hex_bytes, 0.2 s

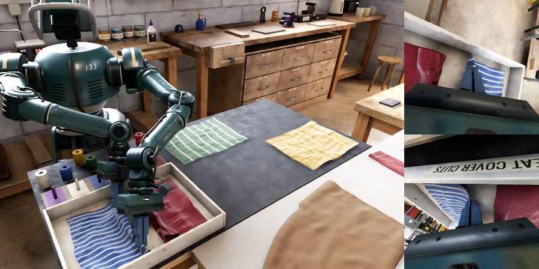R -238 613 658, -5 86 -51, 75 37 55, 2. L -142 614 520, 4 81 -59, -75 -37 -55, 3. Base. Camera 651, 1 50 87, 100 -2 0

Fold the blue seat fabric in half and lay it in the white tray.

8018217F37E8803807FD58077D87F5800800800FDF800800800
